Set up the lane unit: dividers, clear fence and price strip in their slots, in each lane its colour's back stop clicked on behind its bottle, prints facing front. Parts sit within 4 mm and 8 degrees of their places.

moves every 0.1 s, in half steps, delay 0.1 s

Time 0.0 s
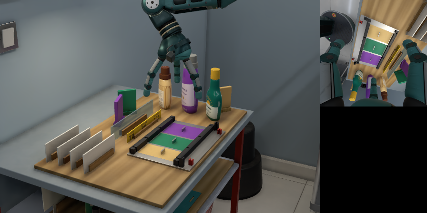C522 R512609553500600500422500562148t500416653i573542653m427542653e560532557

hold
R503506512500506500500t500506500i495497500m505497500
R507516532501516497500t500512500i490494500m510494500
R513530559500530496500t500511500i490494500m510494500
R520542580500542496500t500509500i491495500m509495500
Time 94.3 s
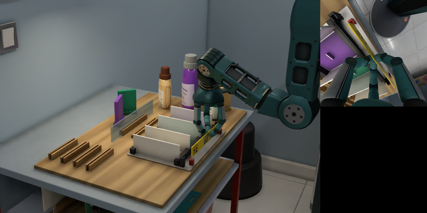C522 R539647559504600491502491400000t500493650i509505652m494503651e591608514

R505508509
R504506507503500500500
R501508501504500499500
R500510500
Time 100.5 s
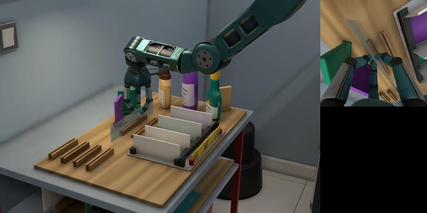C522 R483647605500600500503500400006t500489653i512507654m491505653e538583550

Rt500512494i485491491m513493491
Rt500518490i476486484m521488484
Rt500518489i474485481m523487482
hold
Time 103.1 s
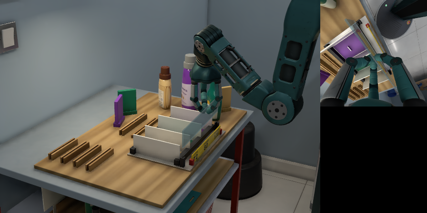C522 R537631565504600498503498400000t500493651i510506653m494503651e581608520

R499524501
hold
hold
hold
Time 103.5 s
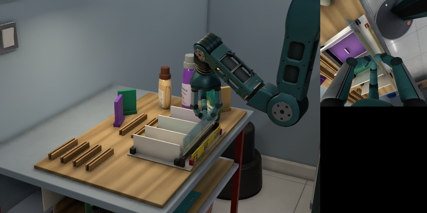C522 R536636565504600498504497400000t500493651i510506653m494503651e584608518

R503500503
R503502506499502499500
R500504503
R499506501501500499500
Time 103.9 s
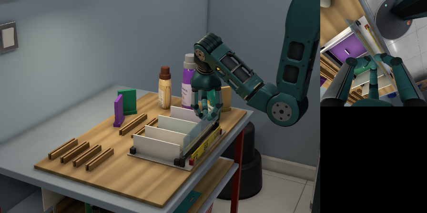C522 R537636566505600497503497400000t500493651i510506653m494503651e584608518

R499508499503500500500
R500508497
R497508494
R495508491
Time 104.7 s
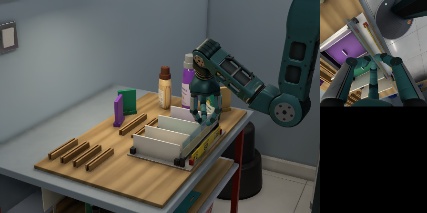C522 R536640565504600497502497400000t500493651i510506653m494503651e585608517

R501526501497500503500
R501520501m520488484
R501514501
R500508503
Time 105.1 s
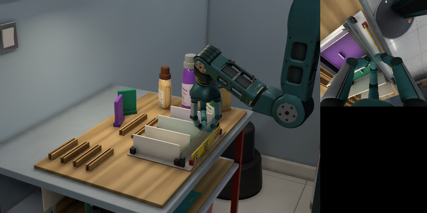C522 R536645565503600495503495400000t500495650i510506653m495503651e587608516

R501504501
hold
hold
Rt500514491m520489485
Rt500508495i482490488m513493491
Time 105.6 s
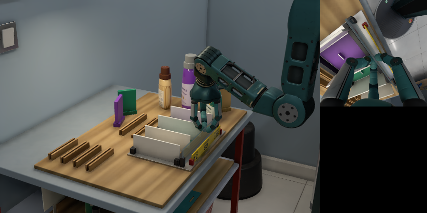C522 R537646565503600495503495400000t500494650i510506653m495503651e587608516

Rt500496500i495497496m499500498
Rt500488502i505503500m490506502
Rt500488502i507504500m489506502
Rt500490502i507504500m489507502
Ri504502500
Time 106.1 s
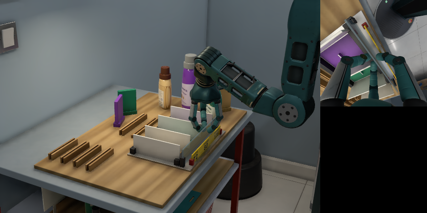C522 R537646565503600495503495400017t500483652i515509652m486508652e588608516

Rt500499500m498501500
hold
Ri499500500
hold
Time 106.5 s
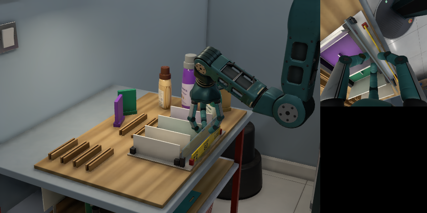C522 R537646565503600495503495400023t500480652i517510652m483510652e588608516

hold
R499480499t500494500i505503500m495503500
R501458501t500488500i510506500m490506500
R506444516504508502500t500485500i513508500m487507500
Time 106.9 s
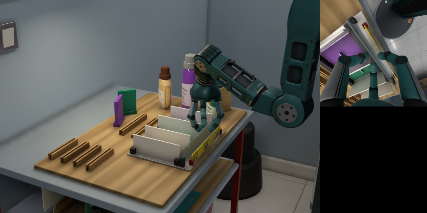C522 R537643565503600495503495400027t500478652i519511652m481511652e587608516

R513438535507520505500
R522426556511532506500
R529420574517540506500
R534422585520546507500
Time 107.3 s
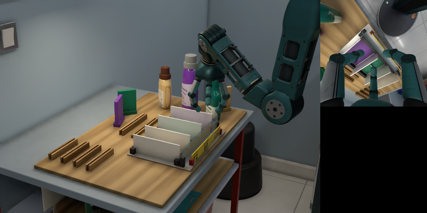C522 R540628575498600502485502401053t500465652i530517652m470517652e582608521

R535424592519548509500
R535430595518546508500
R537438599518542505500
R538450606515536502500
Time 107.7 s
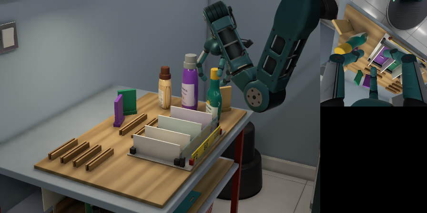C522 R548612596495598517451512414054t500465652i531518652m470518652e572605533

R536464611510532499500
R532492606502522493500
R529518600495512488500
R526546585487502485500
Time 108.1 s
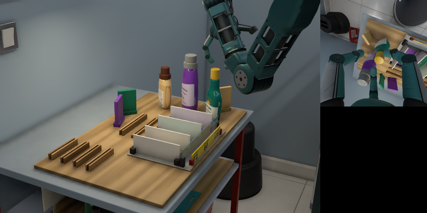C522 R556607619502598521435517426054t500465652i531518652m470518652e567599550

R518568567480494483500
R511578547481492488500
R504574529485492492500
R501560513493494495500
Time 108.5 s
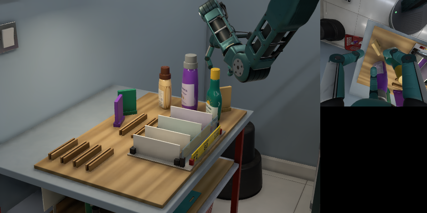C522 R560621633511599507438513422054t500465652i531518652m470518652e567594560

R499544501
R499524496
R500508497500500500500
hold
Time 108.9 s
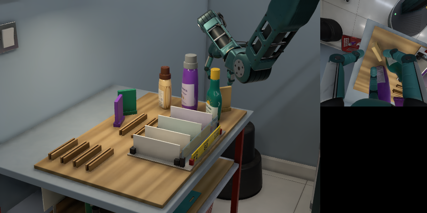C522 R560629634513599506440512421054t500465652i531518652m470518652e568594559

hold
R499516499500498500500t500503500i498499500m502499500
R499532496500496500500t500505500i496498500m504498500
R497540494t500505500
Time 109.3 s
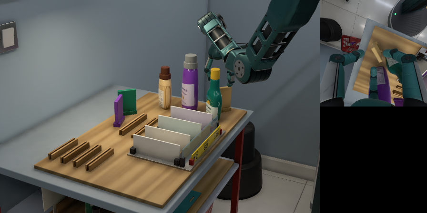C522 R560631633513599505440512421052t500466652i530517652m470517652e568594559

R499540496t500505500i496498500m504498500
R499532499t500505500i496498500m504498500
R500522500t500505500i496498500m504498500
Rt500505500i496498500m504498500
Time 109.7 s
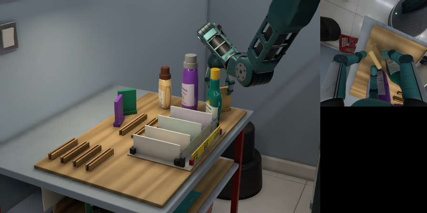C522 R560639633513599505441512420040t500473652i525515652m475514652e569596557

Rt500505500i496498500m504498500
Rt500505500i496498500m504498500
R500500500t500505500i496498500m504498500
Rt500505500i496498500m504498500
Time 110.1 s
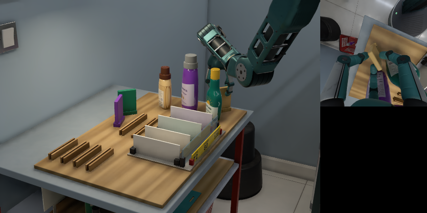C522 R560640633513599506441512420030t500479652i521512652m479512652e569596556

Rt500505500i496498500m504498500
Rt500505500i496498500m504498500
Rt500505500i496498500m504498500
Rt500505500i496498500m504498500
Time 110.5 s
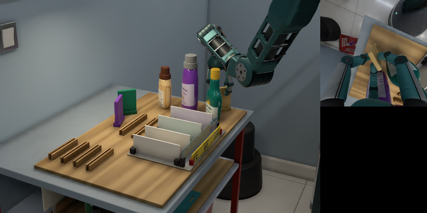C522 R560640633513599506441512420019t500485653i517510652m484510652e569596556

Rt500500499i501500500m504498500
Rt500499500m505497500
Rm505497500
Rm505497500
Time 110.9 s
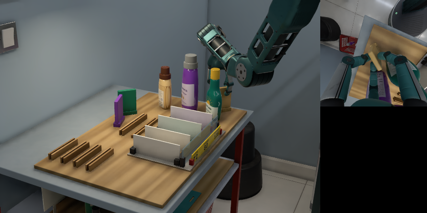C522 R560640633513599506441512420016t500486653i518510653m487507653e569596556

Rm506497500
Rt500502499i498499499m502499498
Rt500513493i484490491m516491489
Rt500524486i470483480m527484477
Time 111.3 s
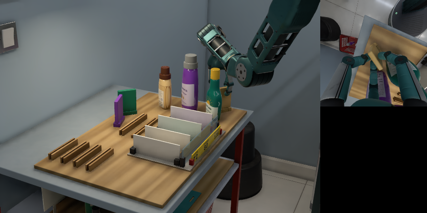C522 R560640633513599506441512420013t500486652i518510653m491505653e569596556

Rt500528481i463479470m534481468
hold
Rt500522484
Rm531482470
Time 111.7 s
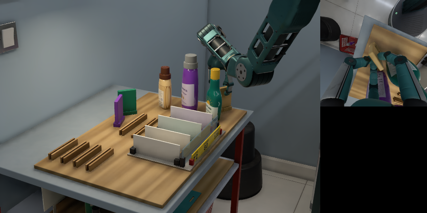C522 R560640633513599506441512420005t500494649i517510652m494503650e569596556

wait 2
R499480501
R497460506503502500500
R486440518508504503500
R475426531511508506500
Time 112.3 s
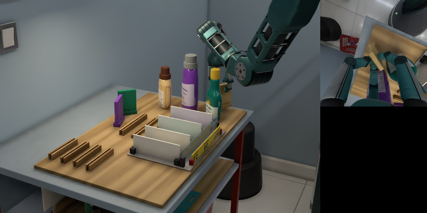C522 R560635633513599506441513421005t500494649i517510652m494503650e569595557

R459412541515508508500
R446402544521504508500
R429402538521498508500
R417408527518494508500
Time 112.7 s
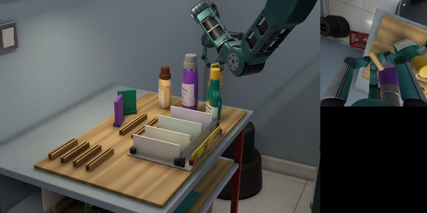C522 R551617642508598518436519425005t500494649i517510652m494503650e563589564

R406418510515490508500
R398426493510486508500
R397440470502482509500
R400456447497480506500
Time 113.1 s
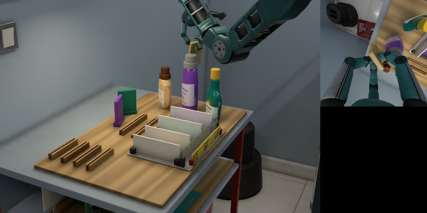C522 R531598645500596529440523423005t500494649i517510652m494503650e552581568

R414476424490482501500
R429494408485486495500
R444512394481486491500
R453524386481486488500
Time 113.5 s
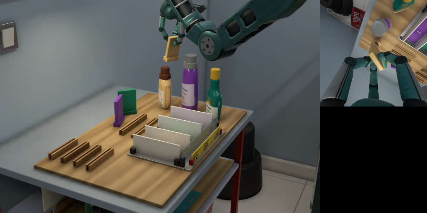C522 R511592629496597522451518415005t500494649i517510652m494503650e542578563

R463532382484486488500
R467534381486482491500
R471538380490478492500
R479540379493476493500
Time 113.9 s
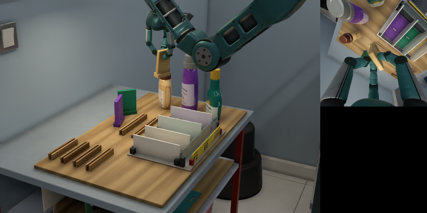C522 R502599603502599511463511408005t500494649i517510652m494503650e538583551

R484542379496474496500
R487542379497470497500
R494544378496468498500
R501546383497470500500
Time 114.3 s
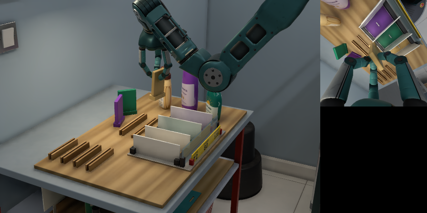C522 R498608576504600509483509402005t500494649i517510652m494503650e541593534

R509554391496474498500
R514560406493480495500
R517566433493492493500
R517566463495504491500
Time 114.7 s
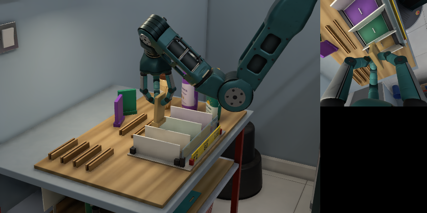C522 R500620552505600507503507400005t500494649i517510652m494503650e552600522

R509556486
R501542499
R500522500
R500506500
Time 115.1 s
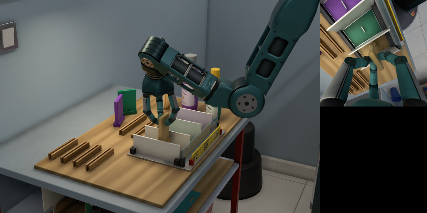C522 R502632547509599505502505400005t500494649i517510652m494503650e557603520

hold
R500500500
hold
R501504501
R501508501499502501500
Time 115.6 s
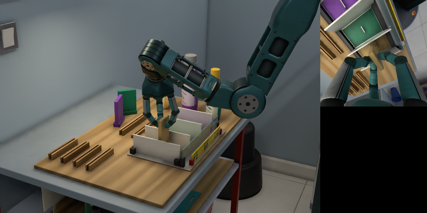C522 R502633547509600505502505400005t500494649i517510652m494503650e558603520

R500510503
R499514501
R500516500
R501514499
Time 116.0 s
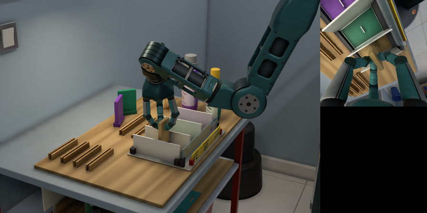C522 R502635547508600504501504400005t500494649i517510652m494503650e558603520

R500508500
hold
hold
R500506500
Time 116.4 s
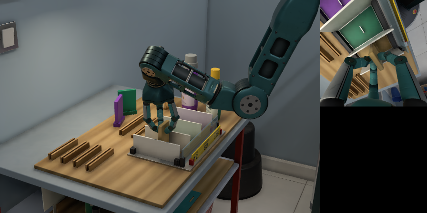C522 R502638547508600504501504400005t500494649i517510652m494503650e559603520

R500514500
R500518500
R501522499
R501526499
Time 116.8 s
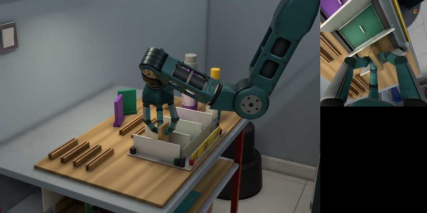C522 R502639547507600504501504400004t500494648i517510651m495503650e559603520

R501528499
Ri464479472
R501528499499500499500
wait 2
R501518499
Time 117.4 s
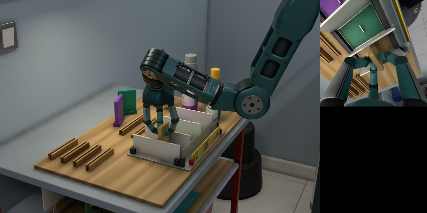C522 R502639547507600504500504400004t500494648i517510651m495503650e560604519

R501510499
R500504500
R500498500500500500500
R500496500
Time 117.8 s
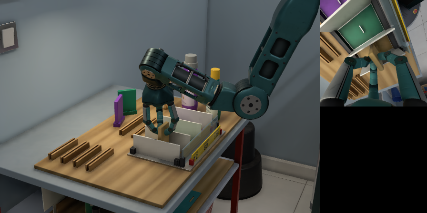C522 R502639547508600504500504400004t500494648i517510651m495503650e559604520

R500496500
hold
R500496500
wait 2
Rt500486504i498499497m496502500
Ri508505498m490506502
Rt500486504m489506502
Rt500489503i509505498m487507503
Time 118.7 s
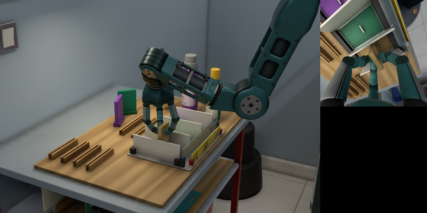C522 R502639547507600504500504400013t500486651i519511651m492505650e560604519

Rt500497501i505503502m493504502
Rt500501500i501500503m499501501
Ri498499503m502499500
Rm503498499
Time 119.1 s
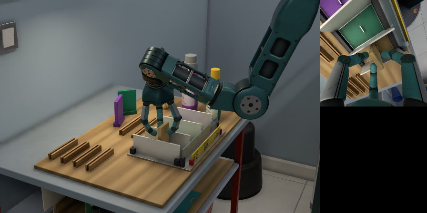C522 R502638547507600504500504400033t500478653i527515651m481511653e560604520

hold
hold
R501478499t500496500i497498500m495503500
R500456500t500490500i502501500m490506500
